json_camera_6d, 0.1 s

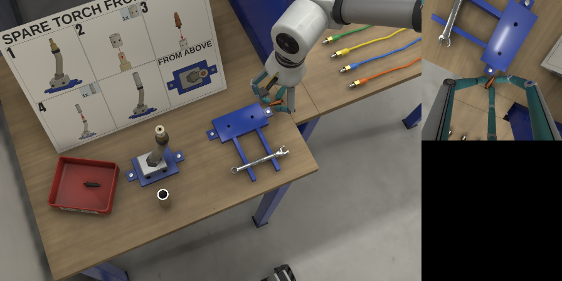R 151 -94 1078, -1 35 94, -37 -87 32, 20, tips 0 -17 199, 14 8 200, -14 8 199. Camera 980, 1 -37 -93
{"arm": {"position": [0.151, -0.094, 1.078], "rotation": [-0.930, 0.339, -0.140, -0.366, -0.873, 0.321], "gripper": 0.020, "thumb": [0.000, -0.017, 0.199], "index": [0.014, 0.008, 0.200], "middle": [-0.014, 0.008, 0.199]}}

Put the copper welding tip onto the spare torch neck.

{"arm": {"position": [0.151, -0.094, 1.078], "rotation": [-0.931, 0.337, -0.140, -0.365, -0.874, 0.321], "gripper": 0.024, "thumb": [0.000, -0.018, 0.200], "index": [0.017, 0.009, 0.200], "middle": [-0.016, 0.009, 0.199]}}
